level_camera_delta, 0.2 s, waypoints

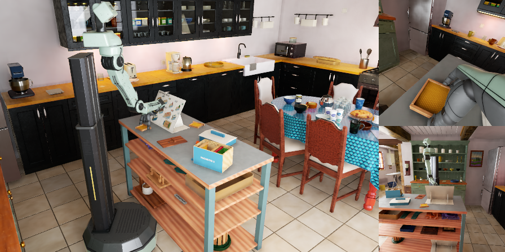R -402 984 2363, -23 95 -23, -70 1 71, 62, tips 20 0 149, 19 109 150, 8 53 77, -13 50 69. Base. Camera 1007, 0 39 92, 100 1 0

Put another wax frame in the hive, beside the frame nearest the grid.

R509482492498505496485t501526500i502474500m500500499r500502499 B500500500
